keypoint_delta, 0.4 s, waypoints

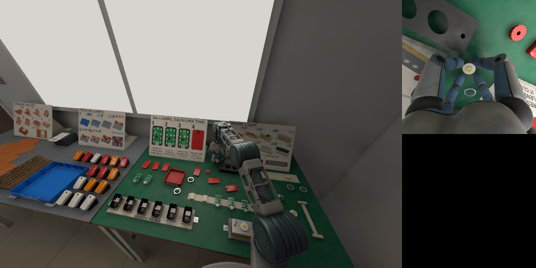R 111 686 679, 0 100 0, -87 0 50, 39, tips 0 -29 158, 29 0 157, 0 29 157, -28 0 157. Base. Camera 712, 0 57 82, 100 0 0

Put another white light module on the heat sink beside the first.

R500506500503499498496499503t500499500i501500500m500501500r500500500 B500500500
